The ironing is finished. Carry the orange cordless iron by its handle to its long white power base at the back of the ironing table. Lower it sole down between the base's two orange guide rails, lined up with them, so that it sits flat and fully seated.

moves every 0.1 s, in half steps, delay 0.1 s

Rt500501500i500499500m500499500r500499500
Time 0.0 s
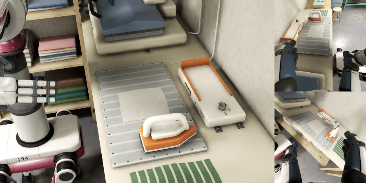C536 R420642449568547556573463443126t500425645i523574647m500574647r477574647e414554455 L449641611530559425405514474126t500576645i523426647m500426647r477426647e371573694

R517502503500498497500t500509500i500491500m500491500r500491500
R545504507502498493500t500512500i500488500m500488500r500488500
R578506512500498492500t500511499i500489499m500489499r500489499
R603510518499500490500t500508499i500490499m500490499r500490499
R620510521496506490500t500507500i500489500m500489500r500489500
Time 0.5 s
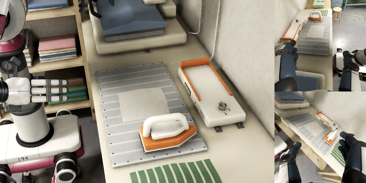C536 R432643451569543558572460444106t500437645i523561647m500561647r477561647e416554457 L448641611530559425405514474126t500576645i523426647m500426647r477426647e371573694

R625510524493514493500t500506500i500488500m500488500r500488500e522486543
R627510526492520497500t500507500i500488500m500488500r500488500e523484553
R627508526490524501500t500507500i500488500m500488500r500488500
R628508527489528503500t500508499i500488500m500488500r500488500
R628510530487530504500t500509499i500495500m500495500r500495500
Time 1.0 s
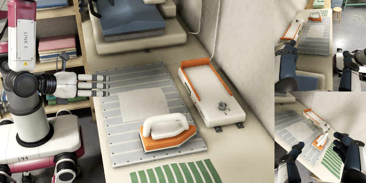C536 R467646458578544544562453437080t500445645i523543647m500543647r477543647e422551470 L449641611530559425405514474126t500576645i523426647m500426647r477426647e371573694

R627510531486536508500t500510500i500495500m500495500r500495500
R624508534483542514500t500511500i500496500m500496500r500496500
R612506537483546519500t500511500
R597506535481548524500t500502500
R578504533481548526500t500511499i500492499m500492499r500492499
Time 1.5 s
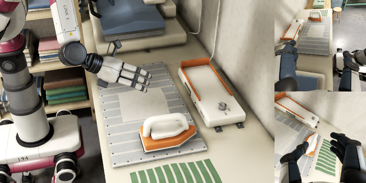C536 R499649466581558509544450425059t500459645i523536647m500536647r477536647e430550498 L449641611530559425405514474126t500576645i523426647m500426647r477426647e371573694

R562504530481548529500t500502500i500499500m500499500r500499500
R547502527481548529500t500513498i500494499m500494499r500494499
R538502525478546529500t500501500i500503500m500503500r500503500
R529500522477544531500t500499500
R524498519478544532500
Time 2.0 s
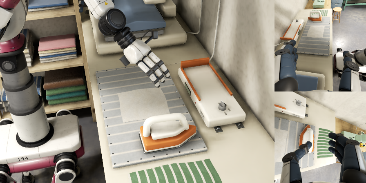C536 R513650473557575466525445420048t500467644i523532646m500532646r477532646e429552521 L448641611530559425405514474126t500576645i523426647m500426647r477426647e371573694

R517500517481542532500
R514502517481540532500
R509502519482532528500
R507502519488522525500
R501500513493512518500
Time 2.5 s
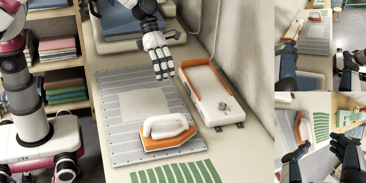C536 R516651478520577439514437424053t500464645i523535646m500535646r477535646e438560519 L449641611530559425405514474126t500576645i523426647m500426647r477426647e371573694

R500500503
hold
hold
R500502500 L500502500
R500512500e501512513 L500510500e501506499
R500526500e499532528 L500524500e502516496
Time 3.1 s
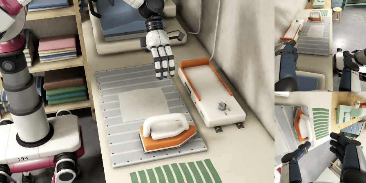C536 R516651479513577437515436425053t500463645i523535646m500535646r477535646e441565519 L449641611530559425405514474126t500576645i523426647m500426647r477426647e371573694

R500540500e501550538 L501540501e504530496
R500552500e503560538 L501554501e509540497
R503554500e506560533 L501554499e510542499
R500548500499500501500e505554526 L501546499e507538499
R500544500e504548521 L500542500e504536499
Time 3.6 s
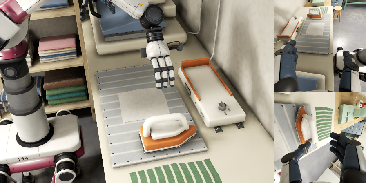C536 R516662479513577437515436425053t500463645i523535646m500535646r477535646e441577528 L449652611530559425405514474126t500576645i523426647m500426647r477426647e372581693

R500542500e504546521 L500542500500500503500e504538502
R500542500e505546523 L500542500e504538502
R500540500e505546526 L500540500500500500500e504536502
R500530500e501540527 L500532500e499532501
R500514500501500499500e498528524 L497518500500500497500e494520500
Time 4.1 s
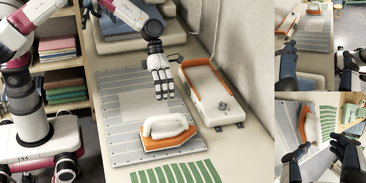C536 R516674479512576437515435425053t500463645i523535646m500535646r477535646e442590534 L449664611529559425404513473126t500576645i523426647m500426647r477426647e374591693

R497500500e497512517 L497504500
hold
hold
hold
R503504500 L503502500
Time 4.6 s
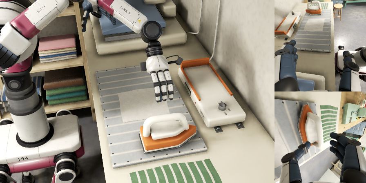C536 R516675479513577437515436425053t500463645i523535646m500535646r477535646e442593538 L448665611530559425405515473126t500576645i523426647m500426647r477426647e373594693

R503508494t500502500i500499500m500499500r500499500
R502520482t500510499i500495500m500495500r500495500
R504538469t500502500i500499500m500499500r500499500
R505550459499502501500t500512498i500493500m500493500r500493500
R505550456t500501500i500498500m500498500r500498500
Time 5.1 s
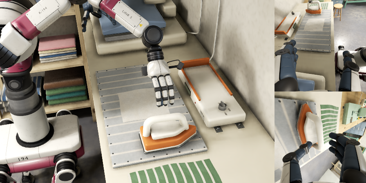C536 R517680476513577437515436425046t500468644i523532646m500532646r477532646e444596536 L449666611530559425405514473126t500576645i523426647m500426647r477426647e373594693

R505542465t500504500i500498500m500498500r500498500
R503530475t500511498i500494499m500494499r500494499
R502520484t500502501i500496500m500496500r500496500
R502514490t500503501i500496500m500496500r500496500
R502512493i500497501m500497501r500497501
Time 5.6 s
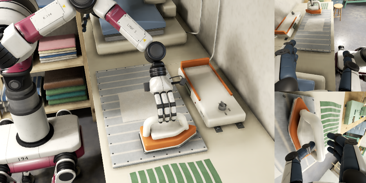C536 R518690467512576437515435425032t500477643i523526646m500526646r477526646e450602532 L449666611530559425405514473126t500576645i523426647m500426647r477426647e373594693

R500510494t500503501i500496501m500496501r500496501
R500510494t500503500i500496500m500496500r500496500
R502508496t500504500i500495500m500495500r500495500
R502506496t500505500i500495500m500495500r500495500
R502506496i500495500m500495500r500495500
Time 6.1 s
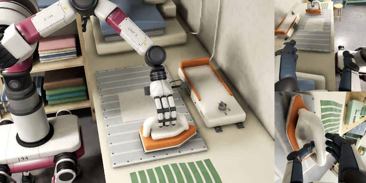C536 R518692465512576437515435425025t500478645i523521647m500521647r477521647e451604531 L449666611530559425405514473126t500576645i523426647m500426647r477426647e373594693

R500506497t500504500i500495500m500495500r500495500
R500506497t500505500i500495500m500495500r500495500
Ri500495500m500495500r500495500
R501504499t500504500i500495500m500495500r500495500
R500502500t500505500i500495500m500495500r500495500
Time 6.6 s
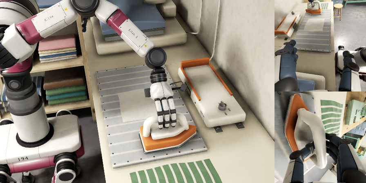C536 R518694465512576437515435425012t500485645i523514647m500514647r477514647e451605530 L449666611530559425405514473126t500576645i523426647m500426647r477426647e373594693

Ri500495500m500495500r500495500
Rt500505500i500495500m500495500r500495500
Rt500505500i500495500m500495500r500495500
Rt500505500i500495500m500495500r500495500
Rt500504498i500498499m500498499r500498499
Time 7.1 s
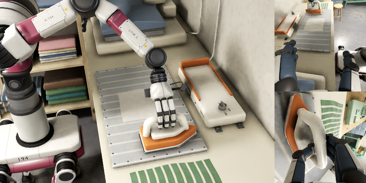C536 R518694465512576437515435425000t500490645i523507647m500507647r477507647e451605530 L449666611530559425405514473126t500576645i523426647m500426647r477426647e373594693

R500492500t500512494i500494497m500494497r500494497
R501476499t500516491i500493496m500491495r500493496
R501454501500498500500t500510495i500497498m500495497r500497498
R505426509501492499500t500516491i500495497m500492496r500495497
R511408526501480499500t500524484i500490495m500487493r500491495
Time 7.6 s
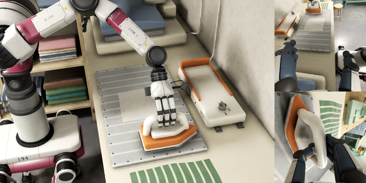C536 R519690464512576437515435425000t500492644i523503645m500506646r477503645e450603530 L449666611530559425405514473126t500576645i523426647m500426647r477426647e373594693

R523408542500462500500i500491495
R535424557500450500500i500491495m500486493
R545450570500448500500t500522487i500492496r500493497
R551470579500448500500r500494498
R553486585501446499500i500494498
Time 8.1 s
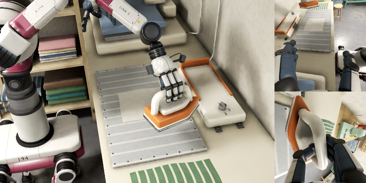C536 R526671476533576444540435435000t500495642i523499643m500506646r477500643e441588531 L449666611530559425405514474126t500576645i523426647m500426647r477426647e373594693

R553492585501446499500
R555494583503446500500
R556492582503446500500
R556494582501446499500i500494497
R555494583501446499500
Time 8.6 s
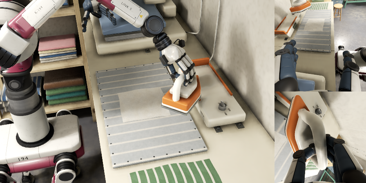C536 R542670499555576467566436462000t500494642i523499644m500506646r477499643e441585526 L449666611530559425405514473126t500576645i523426647m500426647r477426647e373594693

R555494583503444500500
R556492582503444500500
R558494581501446499500
R560494583501450499500
R560498586503460500500
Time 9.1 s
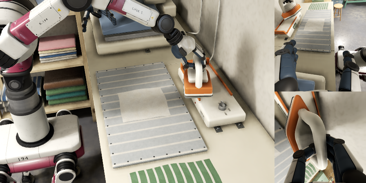C536 R558670522565576498576435499000t500494643i523499644m500506646r477499643e449592511 L449666611530559425405514473126t500576645i523426647m500426647r477426647e373594693

R555510578503472500500
R542532562
R529542542
R512540521
R503528509
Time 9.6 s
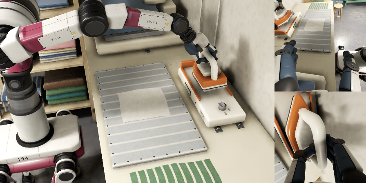C536 R571677541563577512575436515000t500494643i523499643m500506646r477499643e459615513 L449666611530559425405514473126t500576645i523426647m500426647r477426647e373594693

R499510501
hold
hold
hold
hold
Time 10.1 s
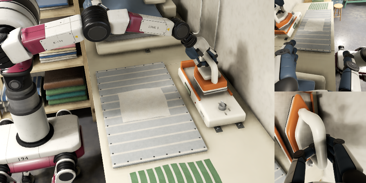C536 R572682542564576512575435515000t500495643i523499643m500506646r477499643e459619514 L449666611530559425405514473126t500576645i523426647m500426647r477426647e373594693

hold
R496492498
hold
hold
hold
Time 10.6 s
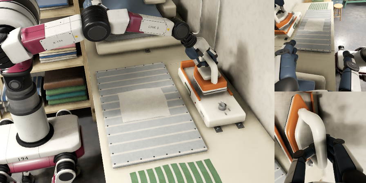C536 R571682542564576512575435515000t500495642i523499643m500506646r477499643e459619514 L449666611530559425405514473126t500576645i523426647m500426647r477426647e373594693

R497498500
R499502501
R500506500
R500506500
R500506500
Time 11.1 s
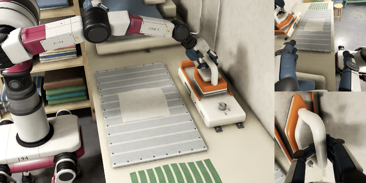C536 R572684542564576512575435515000t500494643i523499643m500506646r477499643e460620514 L449666611530559425405514473126t500576645i523426647m500426647r477426647e373594693

R499504501
R497502500
R497500500
R497498500
R496498501
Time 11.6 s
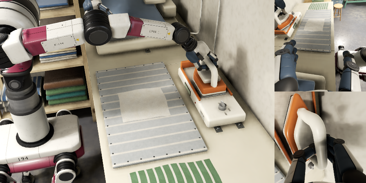C536 R572686542564576512575435515000t500495642i523499643m500507646r477499643e460623515 L449666611530559425405514473126t500576645i523426647m500426647r477426647e373594693

hold
hold
hold
R500500500500498500500t500516491i500496498m500488495r500496498
R497498500t500505497i500499499m500496498r500499499
R496496498t500499500i500501500m500501500r500501500
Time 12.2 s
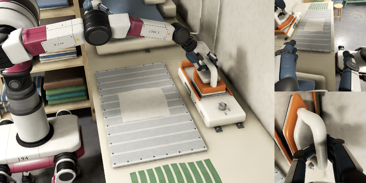C536 R572687542564576513575435515000t500496642i523498643m500508646r477498643e460624515 L449666611530559425405514473126t500576645i523426647m500426647r477426647e373594693

R496494498t500497500i500503501m500501500r500503501
R496492498t500497500i500504501m500503500r500504501
R496492498t500497499i500504500m500504499r500505500
R496494498t500486501i500517501m500511500r500517502
R494494500t500474501i500525501m500518500r500520502
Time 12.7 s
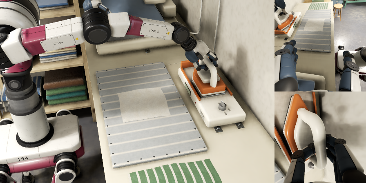C536 R571685542564576513574435515002t500491643i523502644m500511646r477502644e460621514 L449666611530559425405514473126t500576645i523426647m500426647r477426647e373594693

R494494500t500465501i500529502m500524501r500524503
R496496498t500474501i500528502m500522501r500526502
R496496498m500516500r500522501
R493502498t500487501
R494502497t500487500
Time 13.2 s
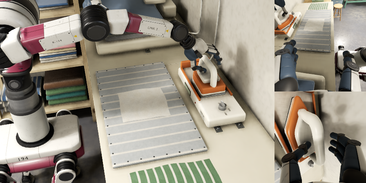C536 R570683542564576513574435515056t500464644i523538647m500538647r477535647e459618513 L448666611530559425405514473126t500576645i523426647m500426647r477426647e373594693

R494500497t500487501
R492496497t500488500
R486492497t500489500
R477480497e488456487
R470464495e481440485
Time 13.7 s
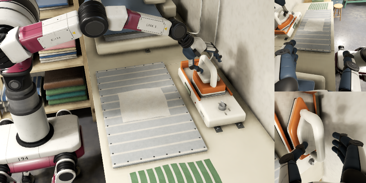C536 R568681541564576513575435515070t500454645i523542647m500542647r477542647e458613512 L449666611530559425405514473126t500576645i523426647m500426647r477426647e373594693

R461444493t500502500e471424484
R452432490t500506500e464416482
R451424489t500507500e457416483
R452430490e458428485
R461438493e462442486
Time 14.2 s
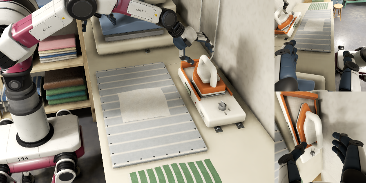C536 R557666539564576513574435515071t500453645i523542647m500542647r477542647e450593508 L448666611530559425405514474126t500576645i523426647m500426647r477426647e373594693

R469454494e471458489
R483474497e483478494
Re496494498
hold
hold
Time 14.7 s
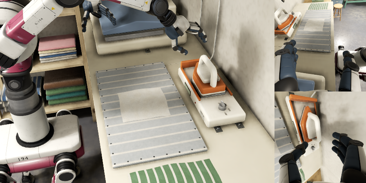C536 R550656538564576513574435515068t500456645i523542647m500542647r477542647e443583506 L448666611530559425405514474126t500576645i523426647m500426647r477426647e373594693

hold
hold
hold
R503502500
hold
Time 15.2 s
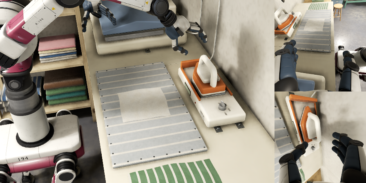C536 R551656538563576513575435515068t500456645i523542647m500542647r477542647e443583506 L449666611530559425405514473126t500576645i523426647m500426647r477426647e373594693

R500500500
hold
hold
hold
hold
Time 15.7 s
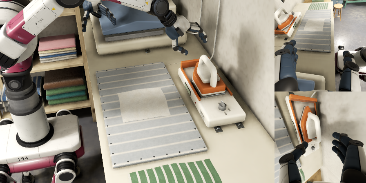C536 R551656538563576513575435515068t500456645i523542647m500542647r477542647e443584506 L449666611530559425405514473126t500576645i523426647m500426647r477426647e373594693

hold
hold
hold
hold
hold
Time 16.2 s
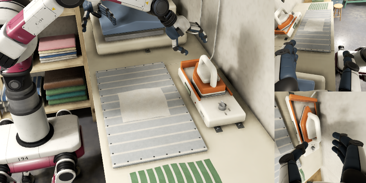C536 R551656538563576513575435515068t500456645i523542647m500542647r477542647e443584506 L449666611530559425405514473126t500576645i523426647m500426647r477426647e373594693

done
